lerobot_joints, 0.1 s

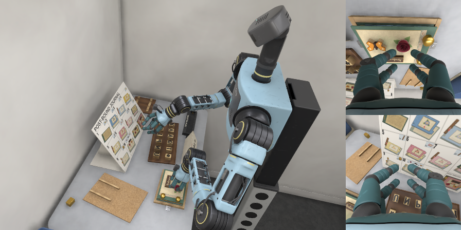R joints 0 25 -34 118 1 -56 115, 483 -82 197, 71 27 -65, 36 -93 0, 16, tips 19 -16 131, 19 16 131, -19 16 131, -19 -16 131. L joints 17 44 -78 122 8 -79 -10, 286 122 76, 30 0 -96, -1 100 0, 28, tips 18 22 131, 19 -22 131, -19 -21 131, -19 22 131. Torso joints 810. Base. Camera 254 830 1083, 9 -76 -64, -98 -19 9
{"right_j1.pos": -0.4, "right_j2.pos": 24.5, "right_j3.pos": -34.5, "right_j4.pos": 117.9, "right_j5.pos": 1.1, "right_j6.pos": -56.2, "right_j7.pos": 114.6, "right_grip.pos": 15, "right_thumb_x.pos": 18.6, "right_thumb_y.pos": -16.3, "right_thumb_z.pos": 131.1, "right_index_x.pos": 18.6, "right_index_y.pos": 16.3, "right_index_z.pos": 131.3, "right_middle_x.pos": -18.6, "right_middle_y.pos": 16.2, "right_middle_z.pos": 130.8, "right_ring_x.pos": -18.6, "right_ring_y.pos": -16.3, "right_ring_z.pos": 131.3, "left_j1.pos": 16.8, "left_j2.pos": 44.4, "left_j3.pos": -77.6, "left_j4.pos": 122.1, "left_j5.pos": 8.3, "left_j6.pos": -78.6, "left_j7.pos": -9.9, "left_grip.pos": 25, "left_thumb_x.pos": 18.3, "left_thumb_y.pos": 22.1, "left_thumb_z.pos": 130.9, "left_index_x.pos": 18.6, "left_index_y.pos": -21.9, "left_index_z.pos": 131.0, "left_middle_x.pos": -18.6, "left_middle_y.pos": -21.4, "left_middle_z.pos": 131.1, "left_ring_x.pos": -18.6, "left_ring_y.pos": 21.5, "left_ring_z.pos": 130.7, "t1.pos": 809.8, "forward.pos": 0.0, "left.pos": 0.0, "turn_left.pos": 0.0}

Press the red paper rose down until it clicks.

{"right_j1.pos": -0.4, "right_j2.pos": 24.5, "right_j3.pos": -34.5, "right_j4.pos": 117.9, "right_j5.pos": 1.1, "right_j6.pos": -56.2, "right_j7.pos": 114.6, "right_grip.pos": 15, "right_thumb_x.pos": 18.6, "right_thumb_y.pos": -16.5, "right_thumb_z.pos": 131.2, "right_index_x.pos": 18.6, "right_index_y.pos": 16.2, "right_index_z.pos": 131.3, "right_middle_x.pos": -18.6, "right_middle_y.pos": 16.3, "right_middle_z.pos": 131.6, "right_ring_x.pos": -18.6, "right_ring_y.pos": -16.3, "right_ring_z.pos": 131.4, "left_j1.pos": 17.7, "left_j2.pos": 44.0, "left_j3.pos": -76.5, "left_j4.pos": 121.3, "left_j5.pos": 12.4, "left_j6.pos": -79.0, "left_j7.pos": -11.5, "left_grip.pos": 18, "left_thumb_x.pos": 18.3, "left_thumb_y.pos": 18.1, "left_thumb_z.pos": 130.9, "left_index_x.pos": 18.6, "left_index_y.pos": -16.9, "left_index_z.pos": 131.0, "left_middle_x.pos": -18.6, "left_middle_y.pos": -16.4, "left_middle_z.pos": 131.1, "left_ring_x.pos": -18.6, "left_ring_y.pos": 17.5, "left_ring_z.pos": 130.7, "t1.pos": 809.8, "forward.pos": -0.1, "left.pos": 0.1, "turn_left.pos": 0.0}
